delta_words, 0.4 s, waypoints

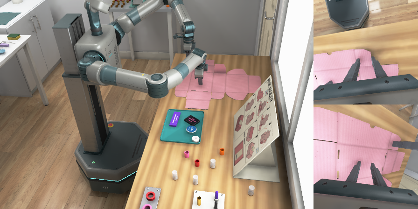R 189 1079 1653, 10 89 45, 18 -46 87, 39. L 127 1079 1832, -2 100 -6, 20 7 98, 45. Base. Camera 1104, -5 60 80, 100 8 0

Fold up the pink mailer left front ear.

R left 1 down 16 away 4 tipaway 1 open 1 L left 6 up 42 near 36 tipnear 12 cw 1 tipleft 2 close 4 B500500500
